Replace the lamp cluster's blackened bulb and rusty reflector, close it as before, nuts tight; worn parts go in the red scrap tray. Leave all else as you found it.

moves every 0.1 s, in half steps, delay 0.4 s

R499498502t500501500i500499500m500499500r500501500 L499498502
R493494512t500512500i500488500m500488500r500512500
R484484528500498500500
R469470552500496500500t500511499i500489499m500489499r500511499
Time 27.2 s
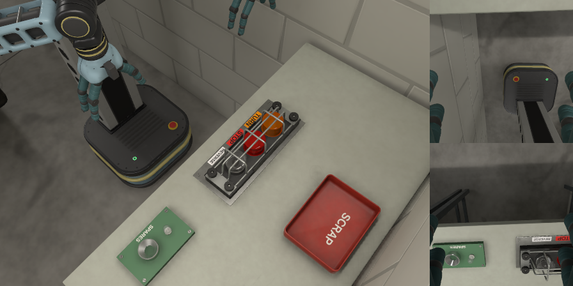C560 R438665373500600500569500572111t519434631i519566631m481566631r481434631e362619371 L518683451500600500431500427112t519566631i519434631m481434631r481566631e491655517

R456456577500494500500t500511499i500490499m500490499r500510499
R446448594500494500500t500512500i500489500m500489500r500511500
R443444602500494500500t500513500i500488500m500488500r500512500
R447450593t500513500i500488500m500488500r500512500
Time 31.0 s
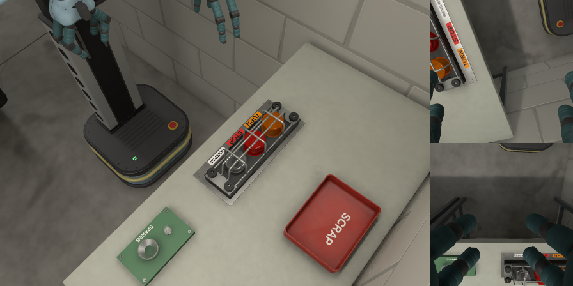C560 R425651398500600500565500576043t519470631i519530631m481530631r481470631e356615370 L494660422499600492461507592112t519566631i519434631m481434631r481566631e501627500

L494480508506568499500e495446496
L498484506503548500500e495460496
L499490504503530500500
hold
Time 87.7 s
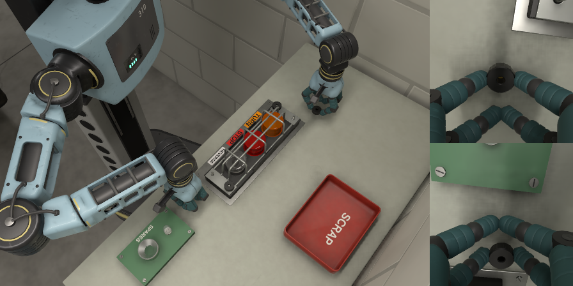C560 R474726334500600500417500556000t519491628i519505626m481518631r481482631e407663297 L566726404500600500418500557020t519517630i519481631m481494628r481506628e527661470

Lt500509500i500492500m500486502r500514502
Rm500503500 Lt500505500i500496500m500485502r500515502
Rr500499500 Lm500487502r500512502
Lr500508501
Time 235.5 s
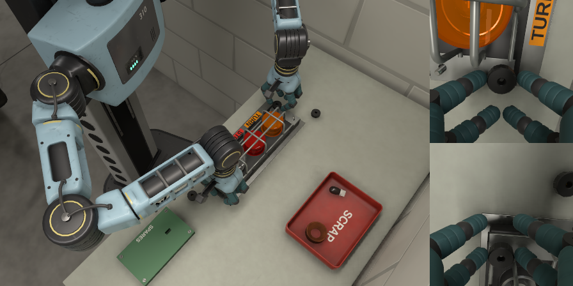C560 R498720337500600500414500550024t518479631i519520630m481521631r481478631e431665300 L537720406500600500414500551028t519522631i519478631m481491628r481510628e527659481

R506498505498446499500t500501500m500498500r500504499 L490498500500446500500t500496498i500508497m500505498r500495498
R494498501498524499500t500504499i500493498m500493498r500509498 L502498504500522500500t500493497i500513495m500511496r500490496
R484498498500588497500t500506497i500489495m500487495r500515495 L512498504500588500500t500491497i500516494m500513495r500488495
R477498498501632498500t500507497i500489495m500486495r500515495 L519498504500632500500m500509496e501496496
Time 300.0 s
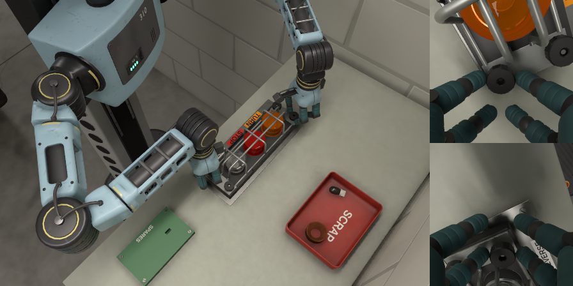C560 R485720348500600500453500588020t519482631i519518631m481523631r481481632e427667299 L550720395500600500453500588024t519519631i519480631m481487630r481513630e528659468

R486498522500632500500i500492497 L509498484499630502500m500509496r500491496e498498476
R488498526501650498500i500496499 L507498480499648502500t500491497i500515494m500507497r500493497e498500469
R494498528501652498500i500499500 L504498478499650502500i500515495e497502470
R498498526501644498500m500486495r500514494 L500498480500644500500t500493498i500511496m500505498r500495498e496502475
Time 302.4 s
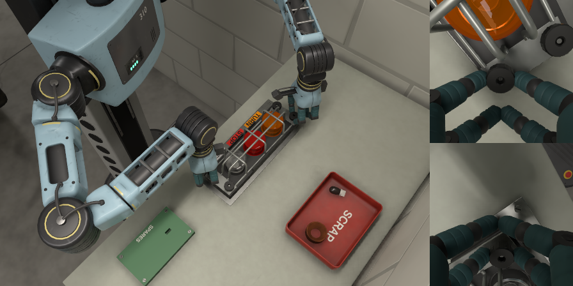C560 R485720350500600500488500599000t519490628i519505626m481518631r481482631e428667299 L551720393500600500488500599020t519517630i519481631m481494628r481506628e527659466

R500498480500368500500r500496500 L498500523500368500500
R503498480500352500500t500505500i500497501m500501500r500504500 L494500525500352500500t500496500i500505500m500494503r500506503
R507498480500350500500t500505500i500496500r500504500 L489500525500350500500t500496500i500505500
R510498483498358499500t500505500r500504500 L486498522500358500500i500505500e503496520
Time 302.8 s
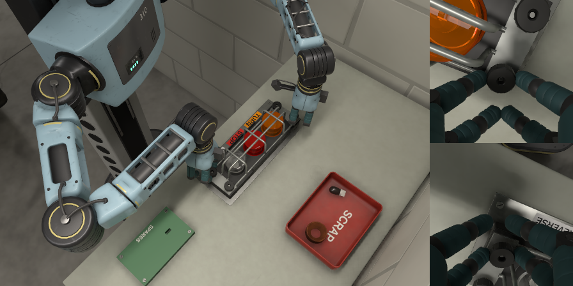C560 R485720352500600500528500596014t519483630i519514629m481520631r481481631e429667300 L550720391500600501528499596024t519520631i519479631m481492628r481508628e527660464

R508500489498398499500t500501500m500499500r500501500 L489498515500398500500t500499500i500502499m500499500r500501500e501496513
Rt500503498i500495498m500493498r500506498 L493498510500444500500t500496499i500508497m500506498r500494498
Rt500506497i500490496m500488496r500511496 Lt500493497i500514495m500512495r500488495
Rt500508497i500487495m500486495r500514495 Lt500494498i500510497m500508497r500492497
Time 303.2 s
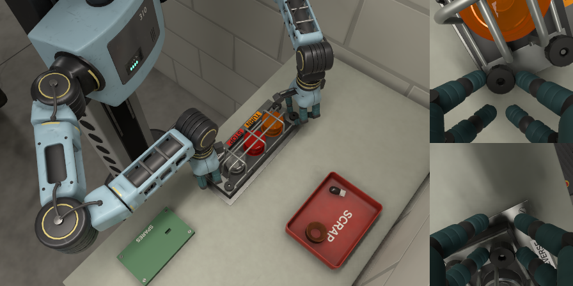C560 R485720348500600500453500588019t519482631i519518631m481523631r481480631e427666299 L550720395500600500453500588023t519519631i519480631m481487630r481513630e528659468

Rt500505498 Lt500498499i500506498m500501500r500499500
Ri500495498m500488496 Lm500498501r500502501
hold
Ri500499500
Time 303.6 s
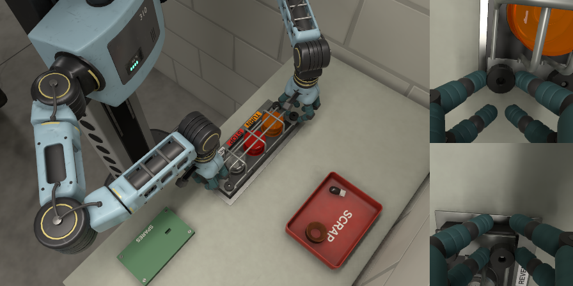C560 R487720346500600500419500559010t519486629i519513629m481520630r481482631e427666299 L549720396500600500420500559021t519518630i519481631m481491629r481509629e528659470

hold
L499498504
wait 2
R494498508500544500500 L504498498500546500500
R489498515500592500500 L509498492500592500500
R487498521500632500500e506504502 L509498484500632500500
R489498525500646500500e510502503 L507498480498646499500t500497499i500507498
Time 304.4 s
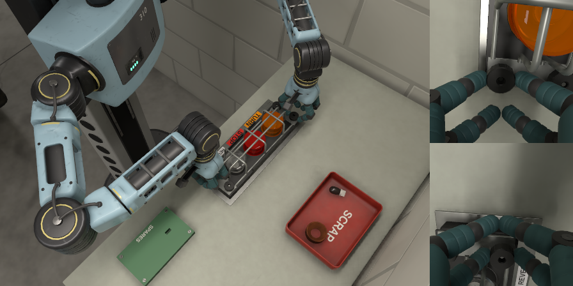C560 R487721346501600500419500559000t519491628i519505627m481519630r481482630e427666299 L549720396500600500419500559022t519519630i519481631m481492629r481508629e528659470

R494498525500650500500e516502505 L503498480497650500500t500496499i500508497m500502499r500498499
R499498524500642500500 L500498480499642502500i500507498
R501498518500604500500t500497501i500503501m500492498r500509497 L498498486500604500500t500499500i500502500m500501500r500499500
R500498510501554498500t500491503i500511504m500498500r500501500 L498498493500554500500t500501500i500499500m500498500r500502500
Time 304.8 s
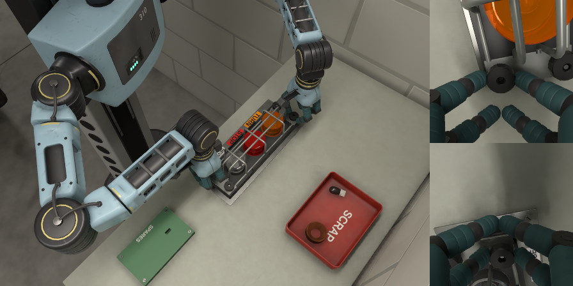C560 R485720348501600500448500585000t519491628i519505627m481519630r481482630e427667299 L550720395500600501448499586022t519518630i519481631m481492629r481508629e528659468

R500498497501478498500t500488503i500516504m500502501r500496501 L498498506500478500500t500504500i500497500m500496501r500504501e500492503
R499498487500414500500t500490502i500514503m500503500r500495500 L498498516500412500500i500497500m500495501r500505501
R503500480500370500500m500502500 L498498523500368500500
R504500478499352502500t500504500i500497500m500501500r500504500e491488496 L494498525501352498500t500497501i500505500m500496502r500505502
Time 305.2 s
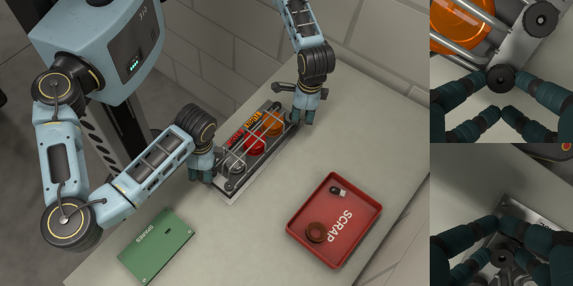C560 R485720352500600499524501597000t519490628i519506627m481519630r481482630e429667300 L550720391500600500524500597022t519518630i519480631m481492628r481508628e527660464

R508500479500348500500t500504500i500496500r500504500 L489500525501350498500i500505500m500497502
R510498483500358500500t500504500r500504500 L486500522501358498500t500496501i500505500
R508498489500396500500t500500501i500500501m500499500r500501500 L488498516500396500500t500499500i500502500
R502498497498446499500t500503499i500495498m500493498r500506498 L493498510500446500500t500496498i500507497m500505498r500495498
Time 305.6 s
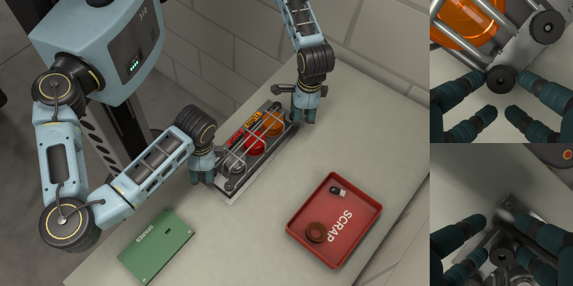C560 R485720350500600500494500600026t519478631i519521631m481522631r481478631e428667299 L550720393500600500494500600028t519522630i519478631m481488629r481512629e527659466

R495498506498522499500t500506497i500490496m500488496r500511496 L501498498500522500500t500493497i500513495m500511496r500489496e499494494
R488498513498588499500t500508497i500487495m500486496r500515495 L509498492500588500500t500491497i500516494m500514495r500486495
R487498521500632500500t500506498m500487496 L511498485499632502500t500492497m500510496r500490496
R489498525500650500500i500495498r500514495 L509498482499650502500t500491497i500516495m500507497r500493497
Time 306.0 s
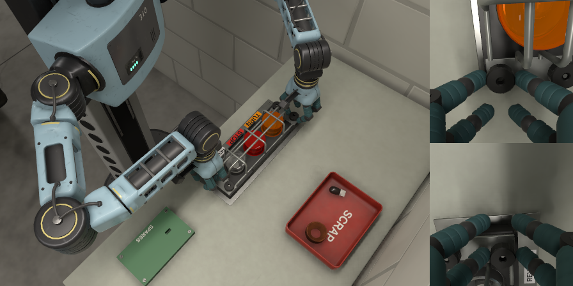C560 R487720347500600501425500566018t519482631i519517631m481522631r481481631e427666299 L549720396500600501425500566023t519519632i519480632m481485631r481515631e528659469

R494498528500652500500 L503498480499650502500e497498473
R498498526500644500500r500513495 L500498480497642500500t500493498i500512496m500505498r500495498
R500498520501606498500t500497501i500504502m500491498r500509497 L498498486498604499500t500498499i500504498m500502499r500498499
R502498511501554498500t500492502i500511503m500498499r500501499 L498498493500554500500t500501500i500499500m500499500r500501500
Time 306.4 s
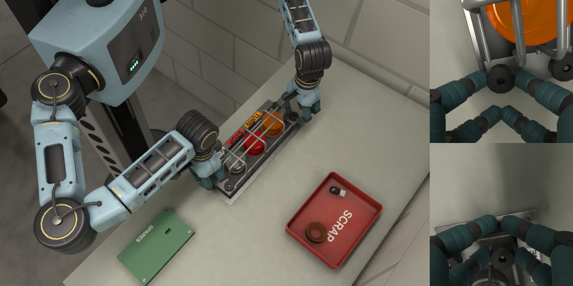C560 R485720348500600500447500585000t519490628i519506627m481519630r481483631e427666299 L550720395500600501448499585020t519518631i519481631m481494628r481506628e528659468

R501498498500478500500t500488503i500516505m500502501r500496501e498494499 L498498506500478500500t500503500i500497500m500497500r500503500
R499498487500414500500i500514503m500503500r500495500 L500498517500412500500t500504500i500496500m500496500r500504500
R501498478500370500500m500503501r500496500 L498498523500368500500r500504500
R504500478500352500500t500504500i500497501m500496500r500505500 L494500525500352500500t500496500i500505500m500494503r500506503
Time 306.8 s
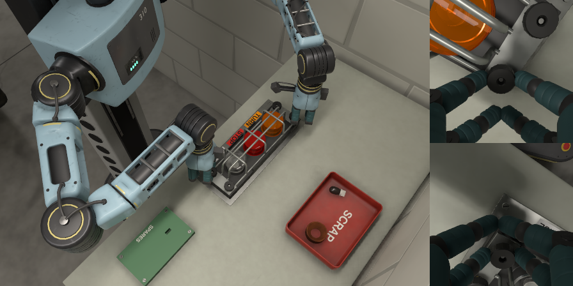C560 R485720352500600500523500597000t519490628i519506627m481520630r481483631e429668300 L550720391500600500524500597021t519518631i519481631m481494628r481506628e527659464

R507500480498350499500i500496500r500505500 L489500525500348500500t500496500i500505500e502498524
R510500483498358499500t500505500i500496500m500495500r500505500 L486500522501358498500t500496500i500505500m500496502
R508498489498396499500t500501499m500497499r500502499 L488498516501396498500t499500500i500502499m500499500
R504498495500446500500t500503499i500494498m500493498r500507498 L494498508500448500500t500497499i500508497m500506498r500495498
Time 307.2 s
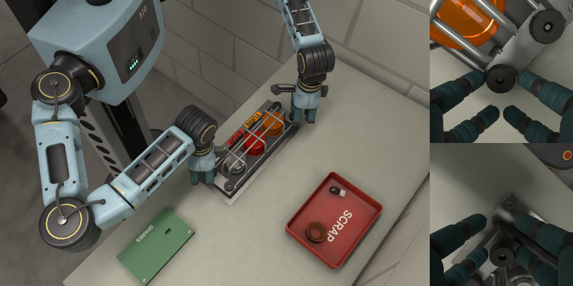C560 R485720350500600500494500600026t519479631i519521631m481522631r481478631e428667299 L550720393500600500494500600028t519522631i519477631m481490628r481510628e527659466

R496498505500522500500t500506497i500489495m500487495r500513495 L501498498500522500500t500493498i500514495m500512496r500489496
R489500512500588500500t500507497i500488495m500485494r500515494e504496501 L509498492499588502500t500491497i500516495m500513495r500487495
R486500519500632500500t500505498 L509498484500630500500e499500474
R488498523500648500500m500486495 L507498480500648500500t500490497i500515495m500507497r500493497e498500469
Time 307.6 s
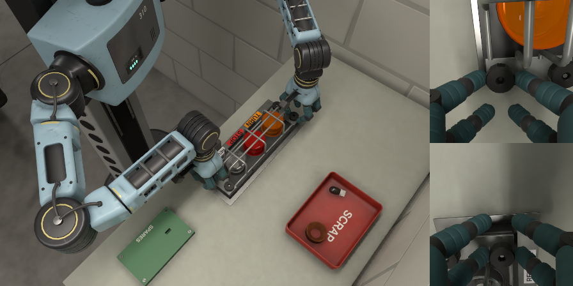C560 R487720347500600500424500566017t519484631i519517631m481520631r481481631e427666299 L549720396500600500425500566023t519519631i519480632m481486631r481515631e528659470

R494498525500650500500 L503498480500650500500e498496469
R497498525500642500500i500499500r500513495 L500498480499644502500t500493498i500512496m500505498r500495498
R499498519500606500500t500497501i500504502m500490497r500509497 L496498485499606502500t500498499i500504499m500501499r500498499
R500498510500554500500t500491503i500511504m500498499r500501499 L498498493500554500500t500501500i500499500m500499500r500501500
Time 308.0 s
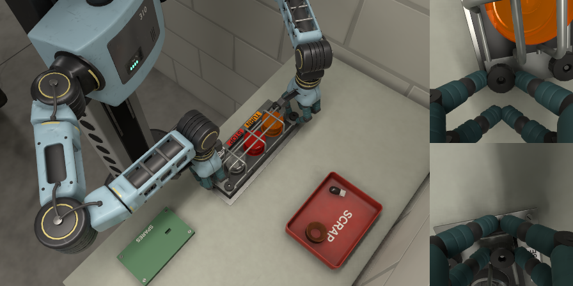C560 R486721348500600500448500585000t519490628i519506626m481519631r481483631e427666299 L550720395500600500448500585020t518518630i519481631m481494628r481507628e528659468

R500498497500478500500t500488503i500516504m500503500r500496500 L498498506498476499500t500503500i500497500m500497500r500503500
R498498486500412500500t500490502m500503500r500495500 L498498516500412497500t500504500i500496500m500496500r500505500
R500498480500368500500m500503501 L498498523500368500500e502500521
R503500480500352500500t500504500i500497501m500501500r500504500 L494500525500352500500t500496501i500506500m500493503r500506503e503496520
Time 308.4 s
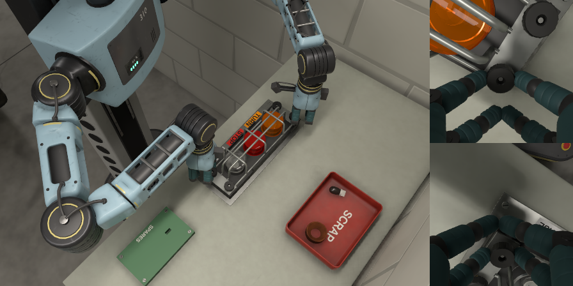C560 R485721352500600500524500597000t519490628i519506627m481519631r481483631e429667300 L550720391499600500525500597021t519518631i519481631m481494628r481507628e527659464

R507500480500350500500t500505500i500497500r500504500 L489500525500350500500t500496501i500506500r500504503e503494520
R510500483500358500500i500496500m500499500r500504500 L486500522500358500500t500495500
R508498489500396500500t500501500i500499500m500498500r500501500 L488498516500396500500t500498499i500504498m500501500r500499500
R504498495498446499500t500502499i500495498m500493498r500505498 L493498510500446500500t500495497i500510496m500508497r500493497
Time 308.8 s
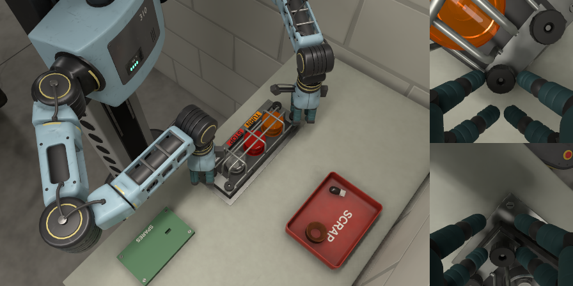C560 R485720350500600500493500600026t519478631i519520630m481522631r481478631e428667299 L550720393500600500494500600028t519522631i519477631m481490628r481511628e527659466

R495498506498522499500t500506497i500490496m500488496r500510496 L501498498500522500500t500491497i500516494m500513495r500487495
R488498513498588499500t500508497i500487495m500486495r500514495 L509498492500588500500t500493497i500514495m500510496r500490496
R487498521500632500500e506500502 L511498485500632500500t500496499i500509498m500501500r500499500e502500474
R488498523500648500500t500503499i500495498 L509498482500650500500i500507498m500498501r500502501e498500469
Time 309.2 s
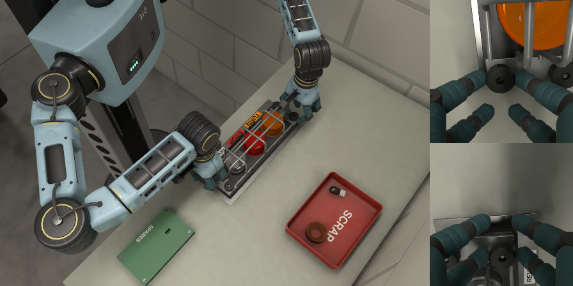C560 R487721347500600500424500566018t519483631i519517631m481522631r481481631e427666299 L549720396500600500425500566022t518518632i519480632m481486631r481515631e528659470

R494498525500650500500 L504498478499650502500i500509497m500499500r500501500e497496470
R497498525500642500500i500499500 L500498480499642502500t500494498i500511496m500502499r500498499
R500498517501602498500 L498498486500602500500t500493497i500513495m500504498r500496498
R500498510501556498500 Lt500492497i500514495m500505498r500495498
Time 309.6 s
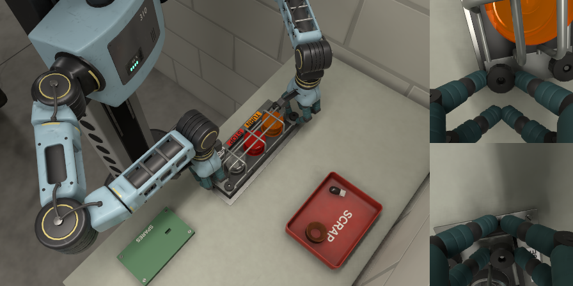C560 R485721348500600500448501585000t519490628i519506627m481519630r481482630e427667299 L550721395500600500448500585020t519518631i519481631m481494628r481507628e528659468

Lt500491497i500515494m500506497r500494497
R499498502500506500500 Lt500494498i500511496m500501499r500499499
Lt500497499i500507498m500497501r500503501
Lt500496499i500508497m500499500r500501500
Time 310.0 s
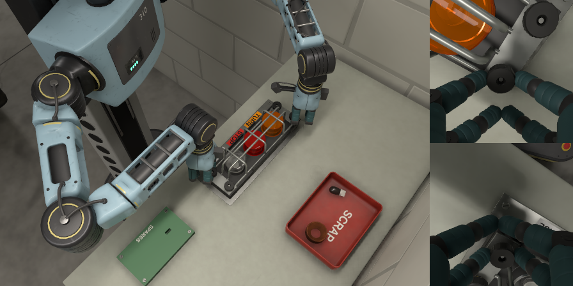C560 R485721352500600499523501597000t519491628i519505626m481519630r481483630e429667300 L550721391499600500524500597020t519518631i519481631m481493628r481507628e527659464

Lt500497499i500507498m500498501r500502501
R499498502500502500500t500499500i500501500m500488496r500511496 L499498502499502502500t500498500i500504499m500499500r500501500
R500498503500504500500t500494501i500507502m500494498r500505498 L498498503499506502500t500499500i500501500m500501500r500499500
R500498497500480500500t500489503i500514504m500501500r500497500 L498498506500480500500t500502500i500498500m500499500r500501500
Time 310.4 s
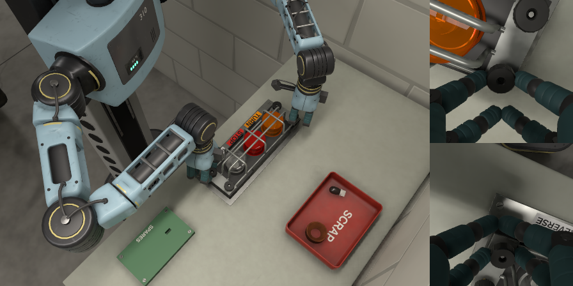C560 R485721352500600500532500595000t519491628i519505627m481519630r481483630e429668300 L550721391500600501533499595021t519518630i519481631m481493628r481508628e527659464

R497498490500430500500t500489503i500516504m500503501r500495501 L499498514500432500500t500504500i500496500m500496500r500504500
R499498482500386500500r500495501 L499498522501384498500m500496500r500504500
R501498478500358500500r500497501 L497500525500358500500t500501500e503498520
R505498479498350499500t500504500i500496500r500504500 L491500526500350500500t500495500i500506500m500495503r500504503e502494524
R509500482498350499500i500496500 L486500522500350500500t500495500i500506500m500496503
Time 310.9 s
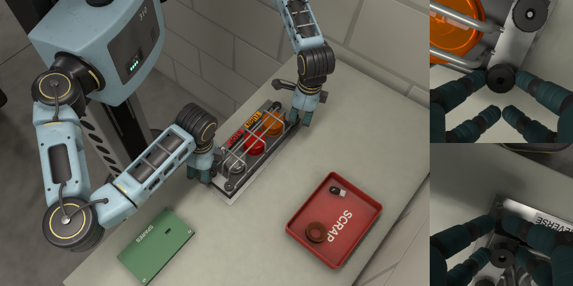C560 R485721352500600500531500595009t519485629i519511628m481520630r481482630e429668300 L550720391500600500532500595023t519519631i519479632m481492628r481509628e527659464

R509500487498374499500t500505500i500496500r500505500 L487498518500374500500t500495500i500506499r500502502
R508498493500418500500t500501500i500499500m500497500r500502500 L491498513500418500500t500499500m500501500r500499500
R502498501500484500500t500503499i500495499m500491498r500507498 L496498505500486500500t500496498i500510496m500507497r500493497
R492498511500558500500t500506497i500490496m500486495r500512495 L505498496500558500500t500492497i500515495m500513495r500488495
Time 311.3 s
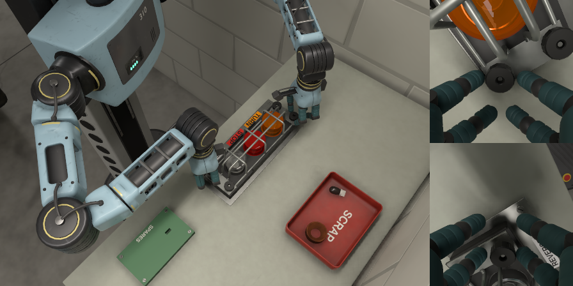C560 R485720349500600500462500593025t519479631i519521631m481522631r481478631e427667299 L550721394500600500463500593027t519521631i519478631m481488629r481513629e528659467

R487498518500612500500t500508497i500487495m500485495r500515494e504498501 L509498487500612500500t500491496i500515494m500512495r500488495e497500478
R486498522500642500500t500505498i500491496m500486495 L510498483500642500500t500490497i500516495m500509497r500491497e497500473
R491498526500652500500 L505498479500650500500e497498470
R495498526500652500500i500499500 L501498478499650502500i500516494e496498475
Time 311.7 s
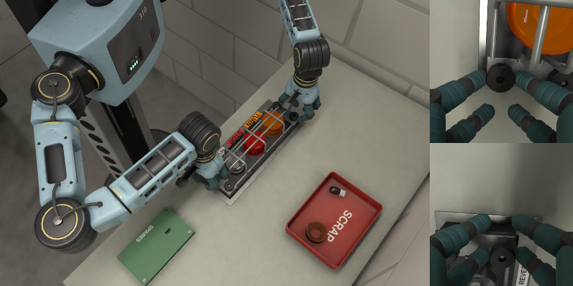C560 R487721347500600500420500560017t519483631i519517631m481520631r481481631e427666299 L549720396500600500420500561022t519518631i519480631m481487630r481513630e528659470

R501498523500628500500t500499501i500501501m500488496r500512496 L497498480499626502500t500496499i500508498m500503499r500497499
R501498516500584500500t500494502i500507503m500494498r500505498 L495498489499584502500t500501500i500500499m500500499r500500499
R502498504500518500500t500490503i500514504m500501500r500498500 L497498500498516499500t500502500i500498500m500498500r500502500
R499498492501444498500t500489502i500515504m500503500r500496500 L499498512500442497500t500504500i500496500m500496500r500504500
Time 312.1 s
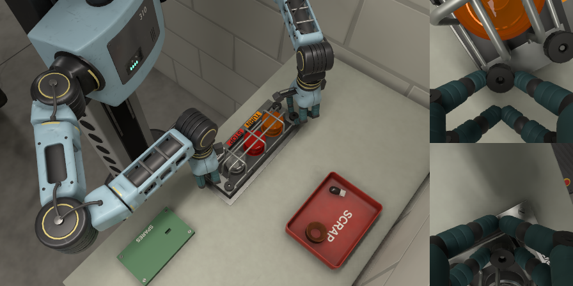C560 R485721349500600500476500597000t519490628i519506626m481519631r481482631e427666299 L550721394500600501478499597020t519517631i519481631m481494628r481506628e527659467

R500498483500388500500m500503500r500496500 L499498522501386498500m500496500r500504500
R501498478500358500500r500497500 L495498524500358500500t500502500e503496520
R505498479498350499500t500504500i500496500m500496500r500504500 L492500524500350500500t500495500i500506500m500494503r500505503
R509500482498350499500i500495500e492492497 L488500523500350500500t500495500
